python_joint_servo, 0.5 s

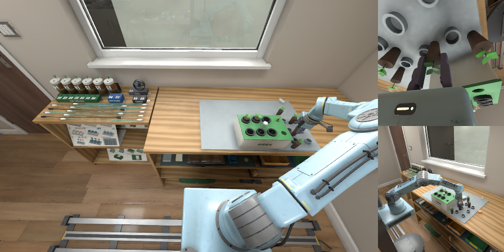R joints 63 57 34 77 -52 66 -111, 499 -433 78, 0 1 -100, -94 33 0, 28. Torso joints 496. Base. Camera 16 187 698, 63 2 -78, 3 -100 0
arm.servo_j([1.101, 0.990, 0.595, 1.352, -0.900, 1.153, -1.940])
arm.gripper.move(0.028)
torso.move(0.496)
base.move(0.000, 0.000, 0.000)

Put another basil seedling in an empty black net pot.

arm.servo_j([1.074, 0.821, 0.642, 1.410, -0.861, 1.273, -1.895])
arm.gripper.move(0.023)
